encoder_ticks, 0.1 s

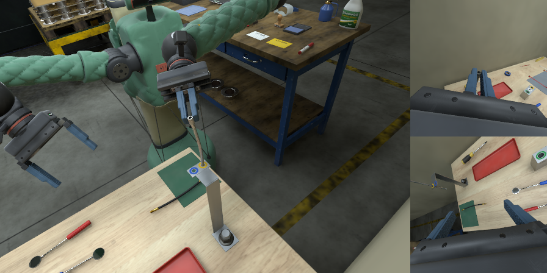R joints -4 109 18 104 121 -59 26, 718 -559 268, 55 35 -76, -3 -90 -43, 110. L joints 119 6 -98 85 43 -49 -106, 880 -321 374, 86 -46 -21, -49 -86 -14, 9. Torso joints 465. Camera 1215 -494 671, -62 37 -69, 59 80 -10
2003,3286,2256,3227,3429,1376,2343,110,3401,2115,935,3019,2537,1486,840,9,465

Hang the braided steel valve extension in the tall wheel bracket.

2004,3285,2256,3227,3429,1376,2343,110,3370,2116,933,3025,2545,1482,859,0,465
